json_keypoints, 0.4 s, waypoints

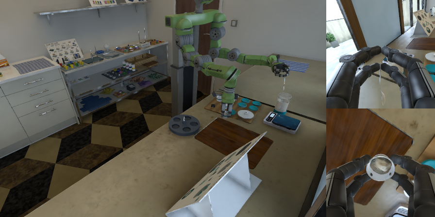R 667 -380 100, 0 0 -100, -63 77 -1, 32, tips 19 -24 146, 18 24 146, -18 24 146, -18 -24 146. L 710 183 217, 72 -69 0, -67 -70 -26, 0, tips 18 7 146, 18 -6 146, -18 -7 146, -18 8 147. Base. Camera 1227 -1226 759, -69 48 -54, 59 80 -5
{"right": {"points": [667.0, -379.5, 220.4, 683.7, -400.0, 100.5, 650.9, -360.0, 100.2], "thumb": [18.7, -23.8, 146.1], "index": [18.4, 23.9, 145.6], "middle": [-18.4, 24.3, 145.9], "ring": [-18.4, -24.0, 145.8]}, "left": {"points": [623.6, 265.9, 216.8, 703.4, 175.8, 214.4, 716.8, 189.7, 219.6], "thumb": [18.4, 7.1, 146.0], "index": [18.4, -6.2, 145.5], "middle": [-18.4, -7.2, 146.1], "ring": [-18.4, 7.6, 146.5]}, "base": [0.0, 0.0, 0.000]}

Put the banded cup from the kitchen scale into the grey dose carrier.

{"right": {"points": [667.0, -378.9, 220.7, 678.9, -393.7, 100.8, 655.7, -365.4, 100.6], "thumb": [18.4, -19.6, 144.5], "index": [20.4, 17.9, 144.6], "middle": [-16.4, 17.3, 143.9], "ring": [-16.4, -17.0, 144.0]}, "left": {"points": [623.7, 266.5, 216.7, 703.5, 176.3, 214.3, 716.9, 190.3, 219.5], "thumb": [18.4, 5.9, 144.7], "index": [18.4, -3.1, 144.3], "middle": [-18.4, -2.9, 144.3], "ring": [-18.4, 3.2, 144.9]}, "base": [-5.3, 12.2, -0.045]}
